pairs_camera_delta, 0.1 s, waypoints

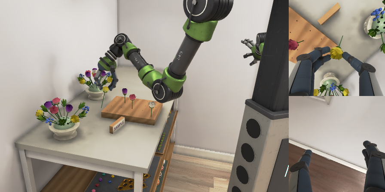R 623 -261 1470, -6 -18 98, -36 -92 -19, 126, tips 0 -75 146, 12 74 147, -12 74 147. L -196 -46 1230, -13 94 31, -92 0 -39, 28, tips 0 22 145, 12 -25 147, -12 -22 147. Base. Camera 1471, 3 -92 -39

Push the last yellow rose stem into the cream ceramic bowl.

R: position x=+0 y=+0 z=+0 index index_x=+0 index_y=+0 index_z=+0 middle middle_x=+0 middle_y=+0 middle_z=+0 | L: position x=-57 y=+4 z=-15 rotation rx=-8.6 ry=-4.5 rz=+2.7 grip=-14 thumb thumb_x=+0 thumb_y=-6 thumb_z=-1 index index_x=+0 index_y=+6 index_z=-1 middle middle_x=+0 middle_y=+4 middle_z=-1 | base forward=+0 left=+0 turn_left=+0.0
